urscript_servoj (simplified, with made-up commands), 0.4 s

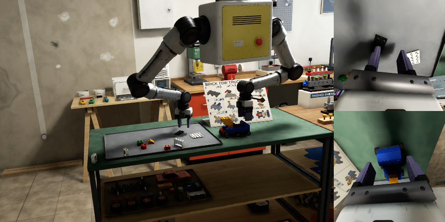R joints 18 48 -91 131 17 -83 10, 141 -168 922, 1 1 -100, -98 19 0, 77. L joints 37 36 -90 105 39 -73 36, 323 133 877, 0 0 -100, -66 -75 0, 43. Torso joints 564. Camera -1247 892 1436, 89 -37 -26, -40 -92 -6
right: servoj([0.3156, 0.8302, -1.5931, 2.2929, 0.2950, -1.4572, 0.1702])
right: rq_move(46)
left: servoj([0.6544, 0.6206, -1.5762, 1.8303, 0.6837, -1.2797, 0.6225])
left: rq_move(139)
set_torso([0.564])

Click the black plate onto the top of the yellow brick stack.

left: servoj([0.6976, 0.6385, -1.6257, 1.7577, 0.7254, -1.1895, 0.3618])
